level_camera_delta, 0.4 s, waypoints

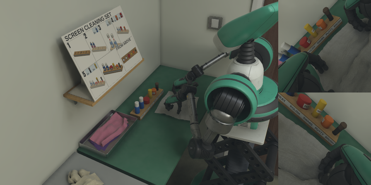R 200 1015 1399, -2 100 0, -91 -2 41, 4, tips 16 38 123, 23 56 124, 6 57 125, -10 41 60, -21 40 55. L 151 995 1220, 1 100 -1, 76 -1 -65, 46, tips 15 -16 125, 24 -77 126, 6 -78 126, -10 -40 66, -21 -39 60. Base. Camera 1029, -3 57 82, 100 5 0

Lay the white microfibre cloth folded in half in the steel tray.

R504502498500500500509t499495501i500504500m500504500r500499504l500500503 L500500500500499500507t500504500i500497500m500497500r500500500l500500500 B500500500
